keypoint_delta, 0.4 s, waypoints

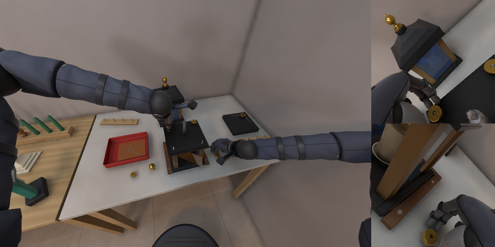R 164 574 348, 1 100 4, -46 -3 89, 34, tips 15 22 124, 24 71 125, 6 71 125, -10 40 66, -21 39 59. L -76 408 399, 0 100 0, 15 0 -99, 30, tips 15 -24 124, 24 -69 125, 6 -69 125, -10 -40 66, -21 -40 59. Base. Head 0 45. Camera 589, 0 70 71, 100 0 0

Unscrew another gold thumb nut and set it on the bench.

R501503499501500497497499505t501499500i500501500m500499500r500500500l500500500 L499500501463501504538501496t500500500i500500500m500500500r500500500l500501501 B500500500 E500500
